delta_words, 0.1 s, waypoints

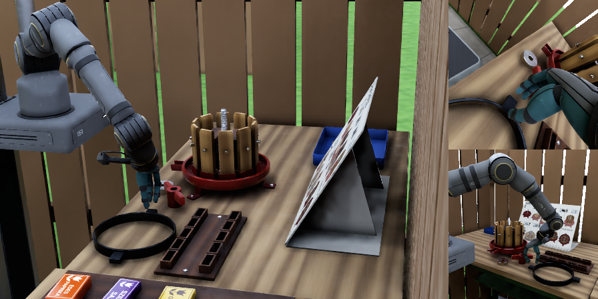R -196 625 1372, -2 100 -9, 24 9 97, 28, tips 12 19 105, 21 60 106, 6 59 105. Base. Camera 670, -1 35 94, 100 4 0

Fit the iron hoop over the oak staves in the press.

R down 22 open 10t500496500i499504500m500505500 B500500500
